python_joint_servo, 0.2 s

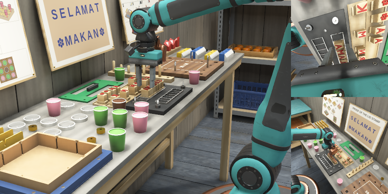R joints 8 -17 125 0 72 86, 467 -58 71, 0 0 -100, 100 -6 0, 39. Camera -34 1165 455, 36 -88 -31, -93 -38 -1
arm.servo_j([0.140, -0.291, 2.177, -0.004, 1.250, 1.495])
arm.gripper.move(0.039)

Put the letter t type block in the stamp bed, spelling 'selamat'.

arm.servo_j([0.229, -0.247, 2.121, -0.003, 1.264, 1.407])
